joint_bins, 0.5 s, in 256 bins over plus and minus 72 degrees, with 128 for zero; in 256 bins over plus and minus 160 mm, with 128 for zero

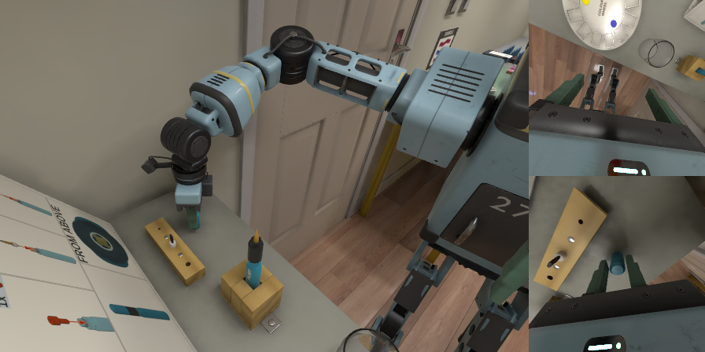R joints -15 102 13 87 102 -69 48, 398 -608 31, 0 0 -100, -75 -66 0, 32. L joints 142 3 -97 79 -57 92 -105, 429 -52 291, 0 0 -100, 0 -100 0, 110. Torso joints 465. Base. Camera 714 -219 547, -66 -43 -62, -60 80 7

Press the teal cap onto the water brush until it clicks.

134 127 127 129 127 123 128 40 128 128 128 128 128 128 128 255 128 128 128 128
